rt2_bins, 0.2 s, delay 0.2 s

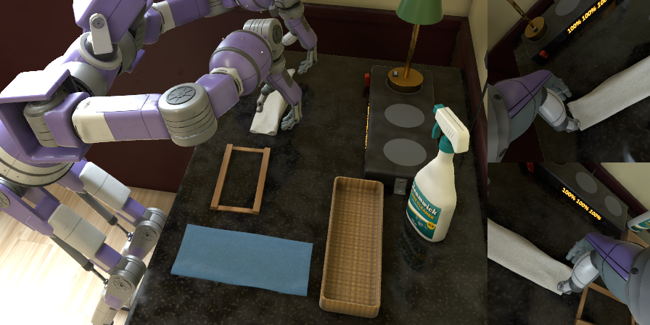R 502 83 49, -36 -1 -93, 93 1 -36, 53, tips 15 12 125, 21 81 126, 4 81 126, -13 81 121. L 499 317 48, -36 0 -93, -93 -1 36, 53, tips 15 -13 124, 21 -81 125, 4 -81 125, -13 -82 121. Base. Camera 710 -1048 909, -18 73 -66, 97 24 0

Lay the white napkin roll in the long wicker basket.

0 122 128 130 129 105 128 113 128 128 128 128 128 128 128 128 128 128 128 128 123 127 130 128 105 128 112 128 128 128 128 128 128 128 128 128 128 128 128 128 128 128
